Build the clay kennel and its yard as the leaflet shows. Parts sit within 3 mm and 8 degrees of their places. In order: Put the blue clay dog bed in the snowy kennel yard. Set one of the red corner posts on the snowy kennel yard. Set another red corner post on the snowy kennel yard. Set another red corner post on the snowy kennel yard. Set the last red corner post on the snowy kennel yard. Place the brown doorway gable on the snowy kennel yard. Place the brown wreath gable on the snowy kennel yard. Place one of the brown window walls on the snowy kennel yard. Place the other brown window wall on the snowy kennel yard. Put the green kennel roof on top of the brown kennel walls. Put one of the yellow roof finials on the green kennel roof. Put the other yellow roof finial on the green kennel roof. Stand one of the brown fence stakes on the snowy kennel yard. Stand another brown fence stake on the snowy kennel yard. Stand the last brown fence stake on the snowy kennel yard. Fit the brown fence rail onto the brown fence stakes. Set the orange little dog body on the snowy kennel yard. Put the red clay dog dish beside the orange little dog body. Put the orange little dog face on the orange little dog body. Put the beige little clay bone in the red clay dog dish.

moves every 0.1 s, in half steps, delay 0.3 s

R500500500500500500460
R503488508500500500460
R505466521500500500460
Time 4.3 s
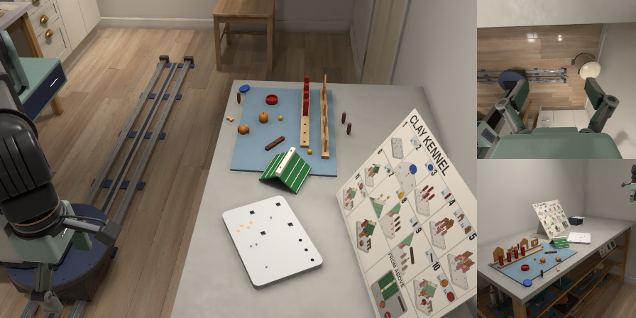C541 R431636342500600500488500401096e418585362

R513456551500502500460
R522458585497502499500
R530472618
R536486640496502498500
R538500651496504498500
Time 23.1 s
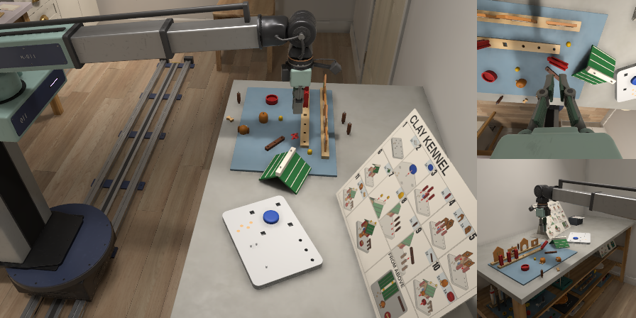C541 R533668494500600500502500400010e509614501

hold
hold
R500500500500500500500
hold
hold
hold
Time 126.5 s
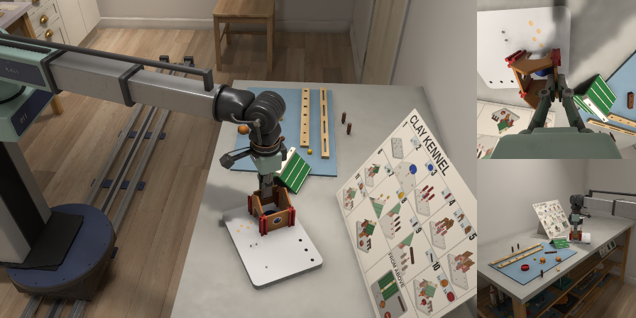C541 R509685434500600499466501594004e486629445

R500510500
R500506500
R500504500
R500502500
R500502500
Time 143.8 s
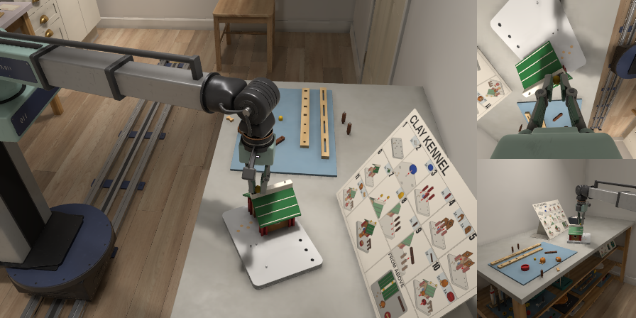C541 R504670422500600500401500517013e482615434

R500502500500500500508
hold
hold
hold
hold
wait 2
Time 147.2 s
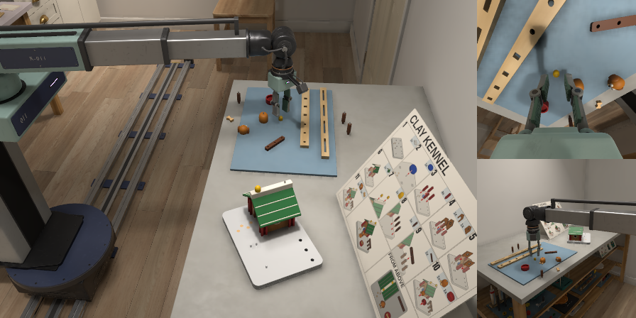C541 R525693531500600500421500439029e500636531

hold
R500514500
R500526500
R500534500
R500528500
R500518500
hold
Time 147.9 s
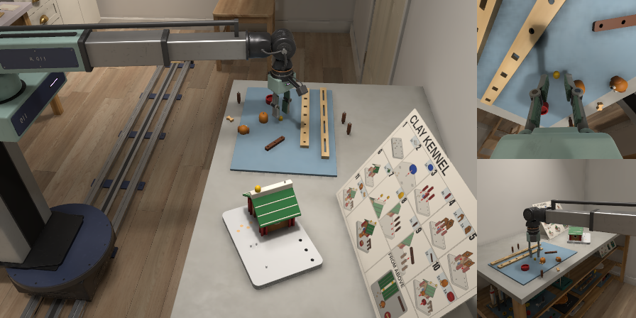C541 R525696531500600500421500439029e500638531

hold
R500500500500500500481
hold
hold
hold
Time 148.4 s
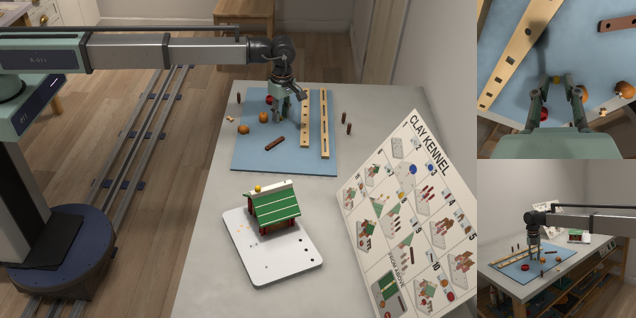C541 R525699531500600500421500439029e500642531

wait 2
R499478491
R500456478
R498438451
R497434422
R495434394500498500500
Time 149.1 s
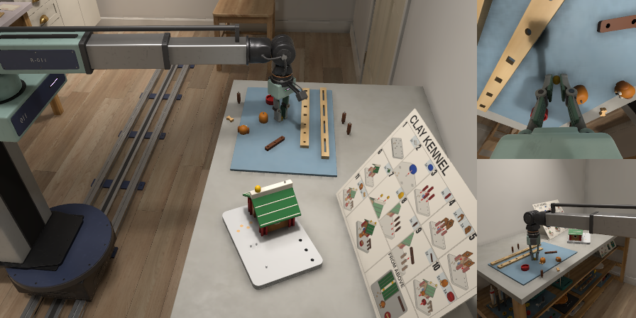C541 R525699531500600500421500439013e500641531

R493436374
R492438365
R491444360498498501500
R493448359
R494450356498496501500
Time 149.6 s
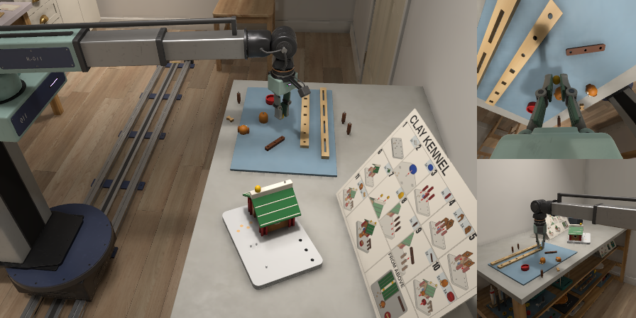C541 R524685514500600500421501439013e499629516

R492452355
R492454355
R492456355500498500500
R492458355
R494462354500498500500
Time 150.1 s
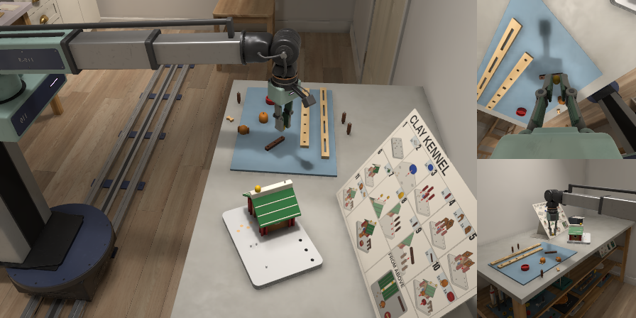C541 R523674484500600500422500437013e498619489

R492464355
R493470362498498501500
R492478372
R495492390
R495504409500498500500
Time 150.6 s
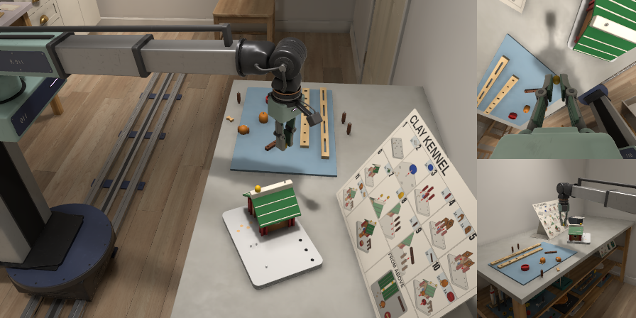C541 R521665453500600501423500436013e498611461

R497518439
R498526462
R500522486
hold
hold
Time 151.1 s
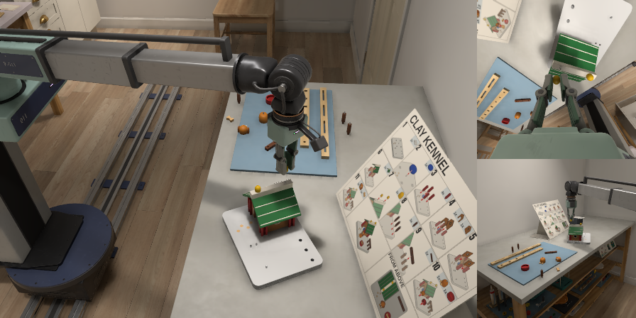C541 R520663430500600500424500435013e497609441

hold
R500500500
R500504500
R497508499
R497510499
R500508500
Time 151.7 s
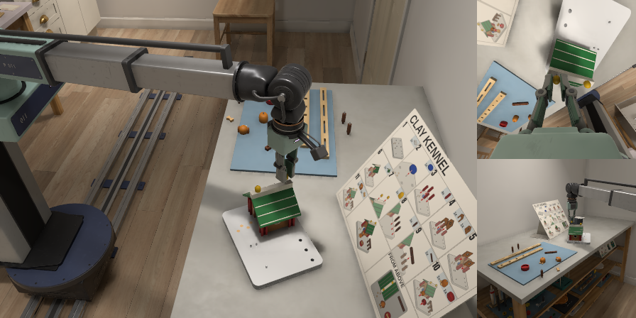C541 R520666429500600500424500435013e497612439

R500506500
hold
R500506500
R500506500
R500506500
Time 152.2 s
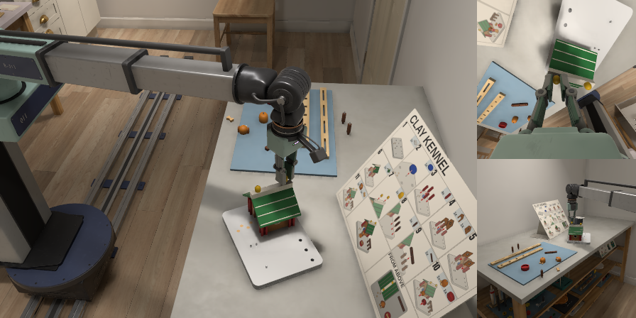C541 R520668428500600500424500435013e497613439

R500506500
R500506500
R500506500
hold
R500504500
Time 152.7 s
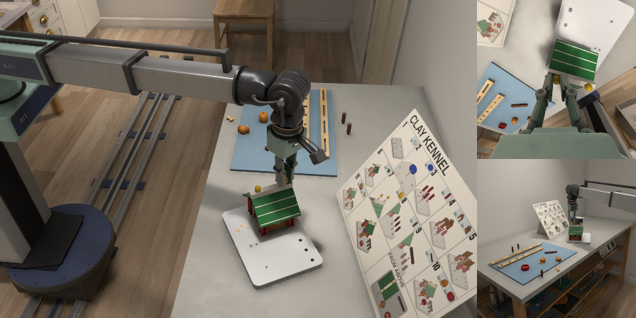C541 R519669428500600500424500435013e497614439

hold
hold
hold
R500500500500500500510
R500500500500500500509
hold
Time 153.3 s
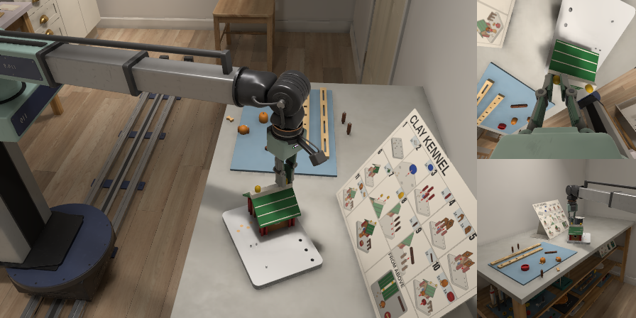C541 R520670428500600500424500435013e497615439

R500500500
hold
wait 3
R501474502
R507450510500500500504
R527444542499498498500
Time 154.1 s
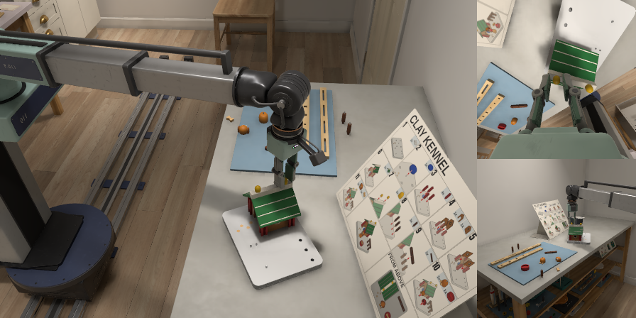C541 R520670428500600500424500435022e497615439

R550460577496496498500
R570484609496494498500
R583504625496492498500
R586516633495492496500
R587524634495490496500
